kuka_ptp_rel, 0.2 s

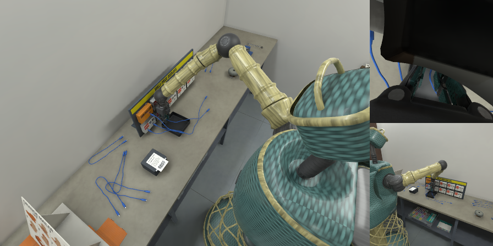R joints 111 35 37 92 -71 -49 45, 802 -275 862, 3 0 -100, -4 -100 0, 24. Torso joints 712. Base. Camera 228 337 1912, 33 -49 -81, -86 -51 -4

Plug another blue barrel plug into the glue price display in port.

PTP_REL {A1 0.12, A2 -0.25, A3 -0.19, A4 0.03, A5 -0.06, A6 -0.27, A7 0.23}
GRIP(0.0)
